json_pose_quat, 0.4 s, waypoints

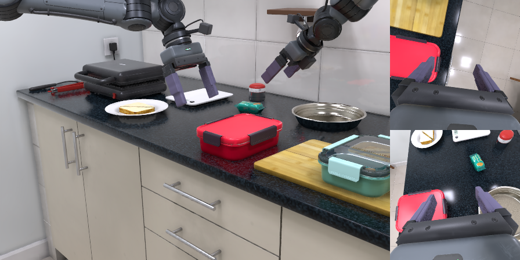R 341 -167 1036, 24 66 -71, 94 -34 0, 94. L 31 -62 1034, -14 -42 -90, -94 33 -1, 94. Base. Camera -899 -529 1284, 85 43 -31, 45 -89 -3
{"right": {"position": [0.341, -0.167, 1.036], "rotation": [0.218, -0.757, -0.531, -0.312], "gripper": 0.094}, "left": {"position": [0.031, -0.062, 1.034], "rotation": [0.181, 0.561, -0.796, 0.134], "gripper": 0.094}, "base": [0.000, 0.000, 0.000]}

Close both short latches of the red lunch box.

{"done": true}
